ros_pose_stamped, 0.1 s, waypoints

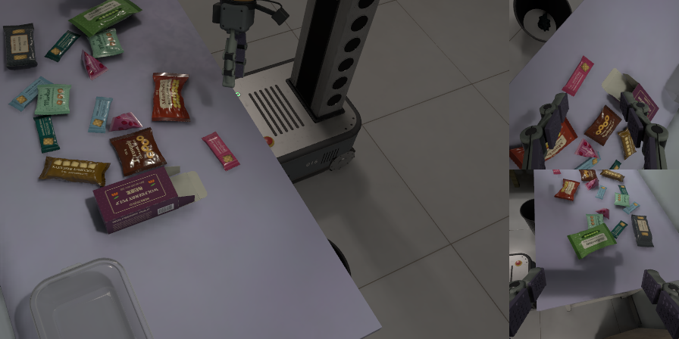R 498 -312 268, 27 74 -61, 96 -24 13, 106. L 448 360 198, 22 44 -87, 63 61 47, 62. Camera 853 1053 1049, -33 -46 -83, -88 45 10
right_pose: {position: {x: 0.4981, y: -0.3123, z: 0.2684}, orientation: {x: -0.689, y: -0.576, z: -0.380, w: 0.222}}
right_gripper: {position: 0.1059}
left_pose: {position: {x: 0.4483, y: 0.3596, z: 0.1975}, orientation: {x: 0.359, y: 0.898, z: 0.255, w: 0.019}}
left_gripper: {position: 0.0625}

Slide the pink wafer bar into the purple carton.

right_pose: {position: {x: 0.4980, y: -0.3115, z: 0.2688}, orientation: {x: -0.688, y: -0.577, z: -0.380, w: 0.221}}
left_pose: {position: {x: 0.4617, y: 0.3550, z: 0.1895}, orientation: {x: 0.419, y: 0.860, z: 0.286, w: -0.057}}
